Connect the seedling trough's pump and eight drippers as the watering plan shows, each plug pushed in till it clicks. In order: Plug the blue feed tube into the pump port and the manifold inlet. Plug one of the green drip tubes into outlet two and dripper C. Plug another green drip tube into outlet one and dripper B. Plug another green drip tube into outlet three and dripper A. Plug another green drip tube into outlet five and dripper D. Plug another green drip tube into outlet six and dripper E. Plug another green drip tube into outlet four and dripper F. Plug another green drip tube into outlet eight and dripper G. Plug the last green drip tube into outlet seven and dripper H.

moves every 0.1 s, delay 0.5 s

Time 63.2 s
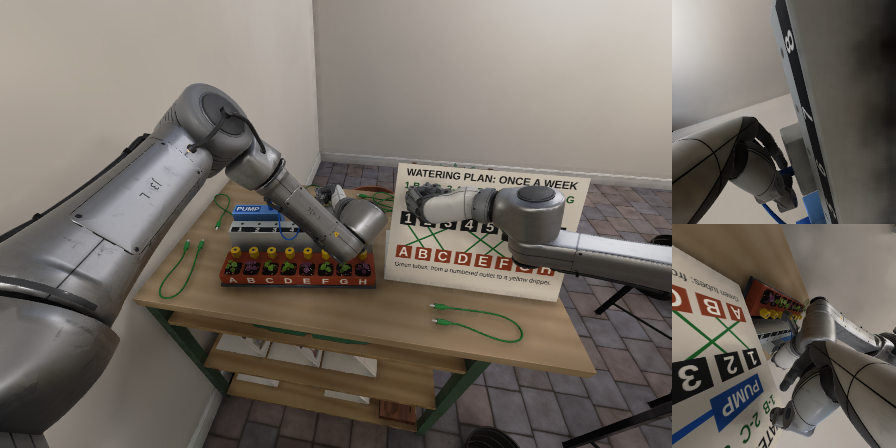C542 R546591386482516597407530477014t515529634i517572635m507547580r489544571e639558284 L479618407412536530468501405002t517463622i519438623m507452568r489454560e451540349 E510542

R497498487495501510500 L509487492491499489500r500500504
R495506483495501512500 L505484498488498487500i500501500m500499503e483484499
R493510482496502511500 L504481505487497486500e483483498
R491512483496502510500 L506478510486496486500e486483497
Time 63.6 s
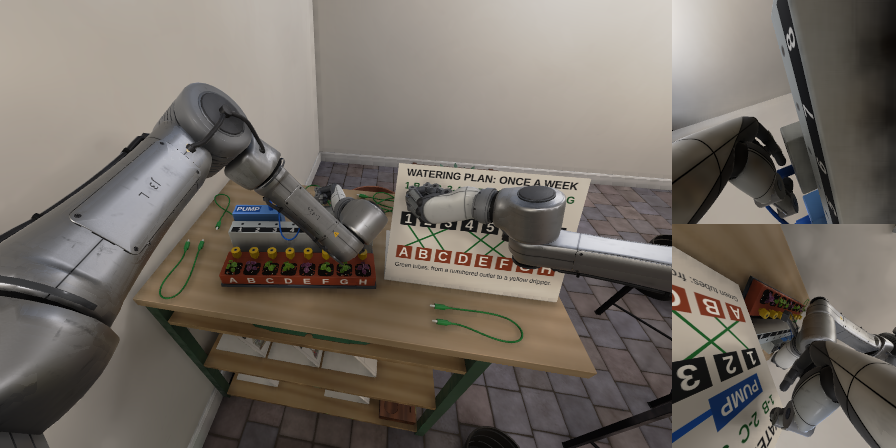C542 R546591386482516597407530477014t515529634i517572635m507547580r489544571e639558284 L479618407412536530468501405011t517469621i518430623m507453572r489456564e451539348 E510542

R490513484497503509500 L508476513486495486500e491485497
R489513484497503508500 L510474514485496486500r500500501
R488513484497504507500 L511475514485498487500
R487512485497504507500 L512476513484499487500
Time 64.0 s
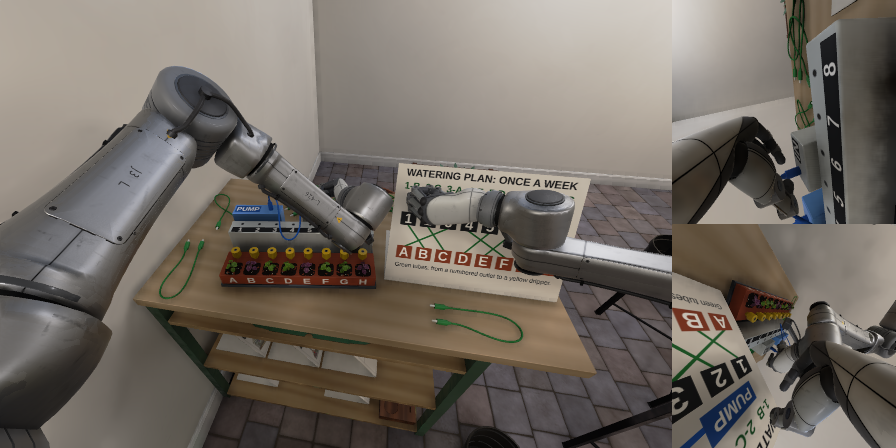C542 R546590381481521596404517477014t515529634i517572635m507547580r489544571e641563280 L483614404418551524468494405012t516469622i518429624m507453579r489456571e446534348 E510542

R486512486497504506500 L510479513484501488500
R487512487496504505500 L509481512484502489500
R488510488496505505500 L506485511484504490500
R488508490496505505500 L504488509483505491500
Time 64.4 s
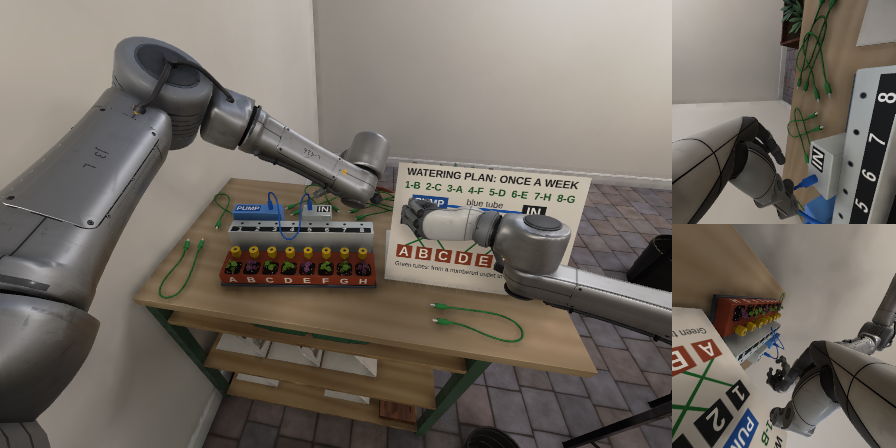C542 R542595375482523595402503481014t515529634i517572635m507547580r489544571e641575275 L487605408428569507472480406012t516469622i518429624m507453580r489456571e442526347 E510542

R489507491495505504500 L502491508483507493500
R490504492495504503500 L499492506484508494500
R492499494495504503500 L496493503485509494500
R494496495496503503500e498496507 L495494501488507495500
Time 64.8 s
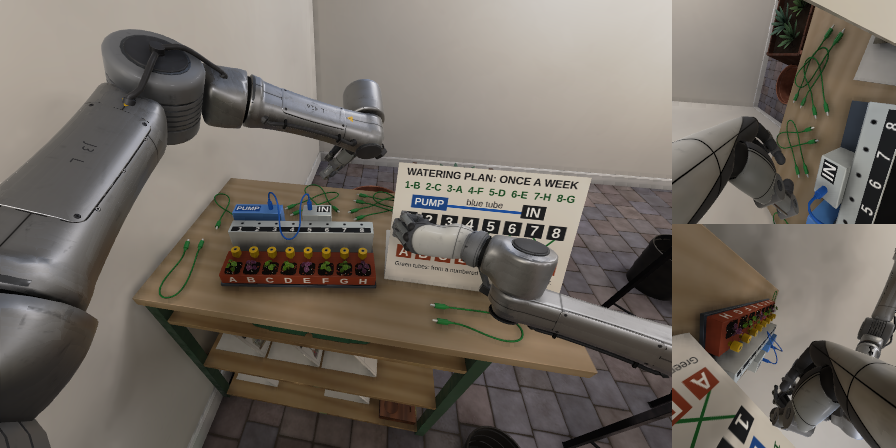C542 R538601369485527595401493487014t515529634i517572635m507547580r489544571e638586273 L493597413441580490467464413012t516469622i518429624m507453580r489456572e442525347 E510542

R496496497e499496506 L496496500494504498500
hold
L499499498500500500500
L499499498
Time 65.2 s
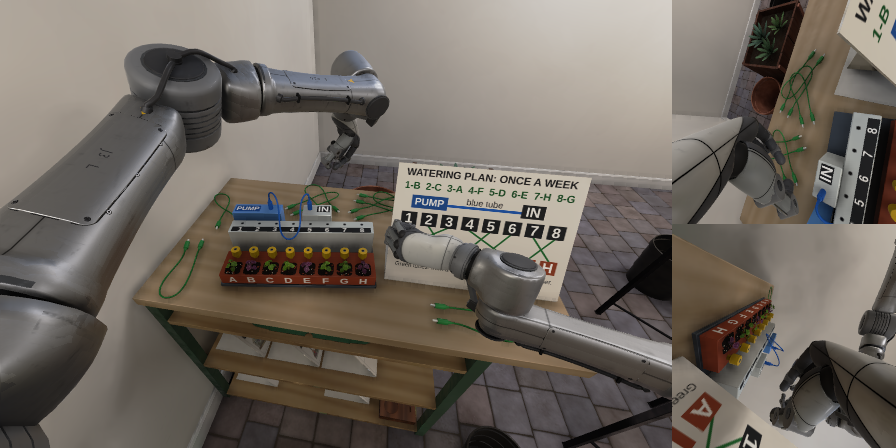C542 R534604366490533594401487494014t515529634i517572635m507547580r489544571e635592272 L495593416448582475454449427012t516469622i518429624m507453580r489456572e448528347 E510542

hold
B501500497
B505501486
B510502470
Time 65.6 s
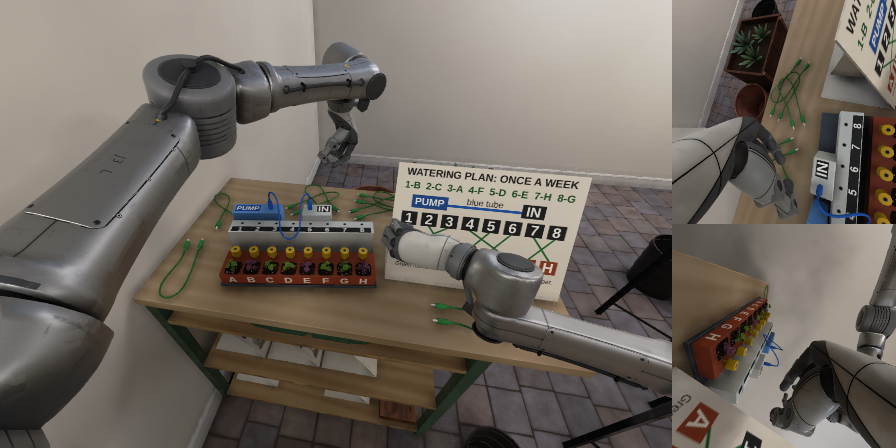C542 R533603365492536593401484497014t515529634i517572635m507547580r489544571e635591274 L494591417449581469447443437012t516469622i518429624m507453580r489456572e452530347 E510542

B516503453
B521503440
B524503433
B523503433
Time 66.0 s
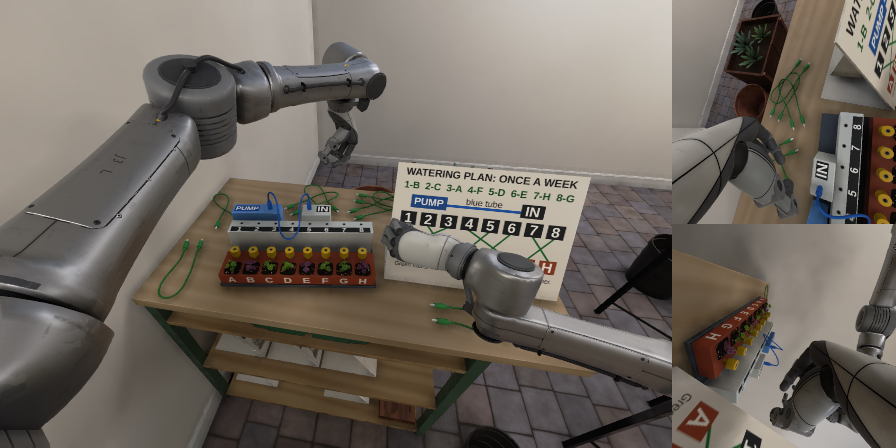C542 R533603365492536593401484497014t515529634i517572635m507547580r489544571e635591275 L494591417450581469447443437012t516469622i518429624m507453580r489456572e451530347 E510542

B521503438
B517503448
B512502464
B506501483
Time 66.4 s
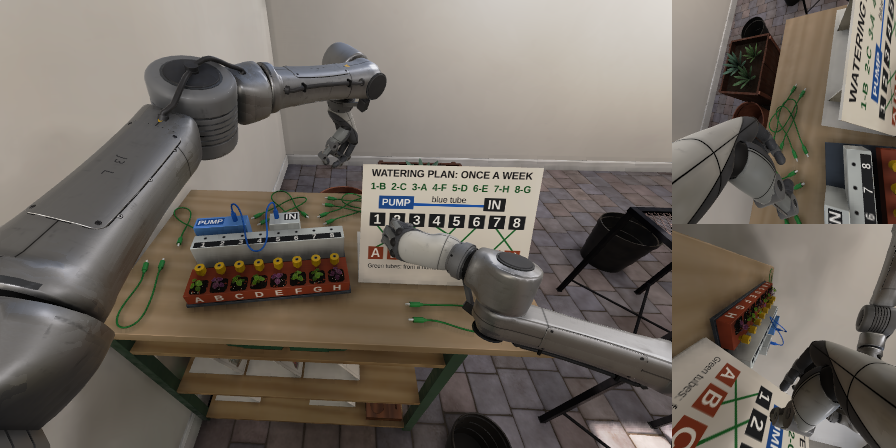C542 R533603365492536593401484497014t515529634i517572635m507547580r489544571e634591276 L494592417450581469447443437012t516469622i518429624m507453580r489456572e449531345 E510542

hold
hold
hold
hold
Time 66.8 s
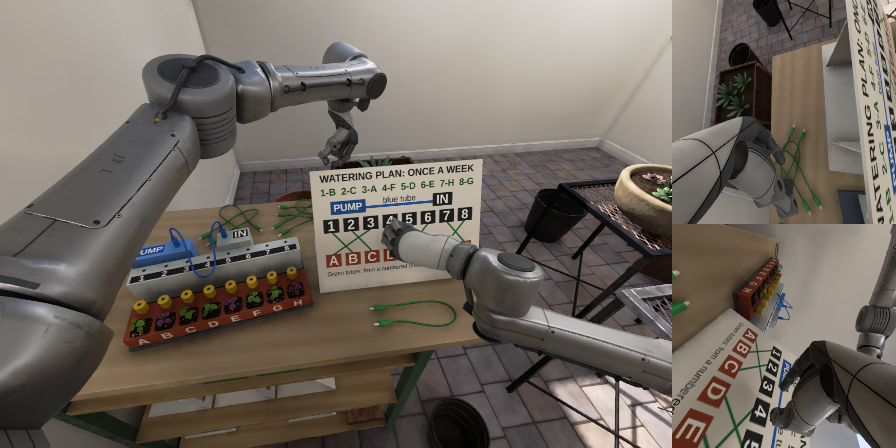C542 R532603364491536593401484497014t515529634i517572635m507547580r489544571e634590275 L494591417449581469448443437012t516469622i518429624m507453580r489456572e449530346 E510542

hold
hold
hold
L487502500499498496500
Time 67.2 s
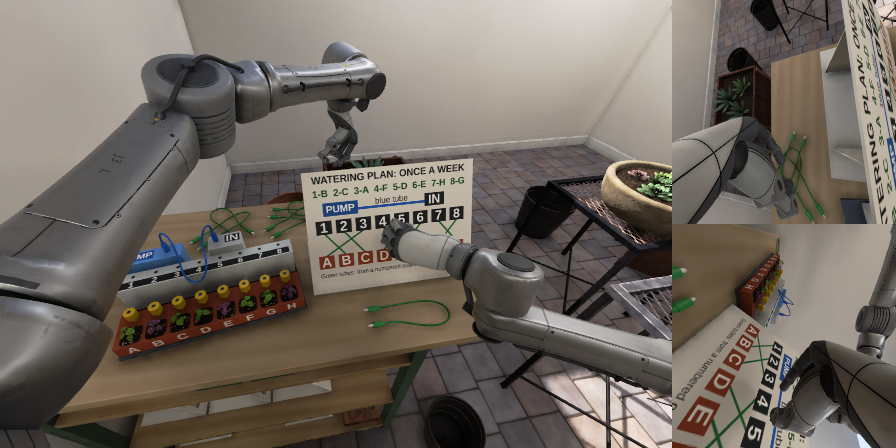C542 R533603365491536593401484497014t515529634i517572635m507547580r489544571e635591274 L494591417450581469447443437012t516469622i518429624m507453580r489456572e451530347 E510542

L476506503498495491500
L463515506497493487500
L456523506497492485500
L451530505498491483500e447520498
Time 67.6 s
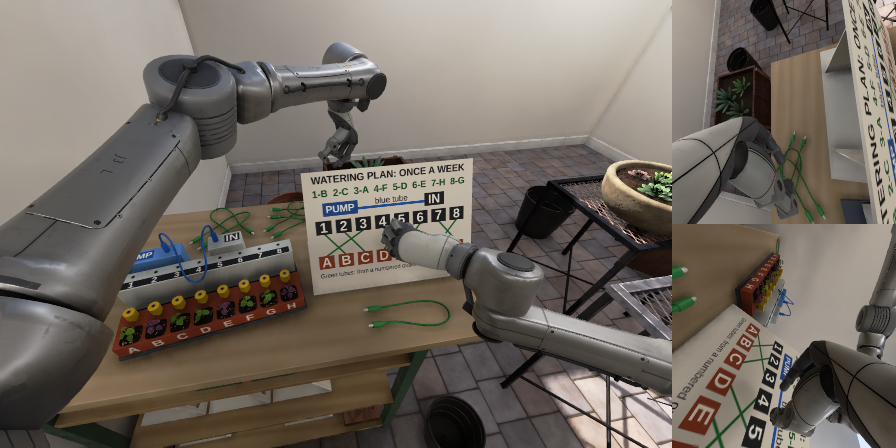C542 R533603365491536593401484497014t515529634i517572635m507547580r489544571e635591274 L494591417450581469447443437012t516469622i518429624m507453580r489456572e452530347 E510542

L450533503499491482500e445521494
L449534500500491482500
L450534498501492482500
L449532496502493481500
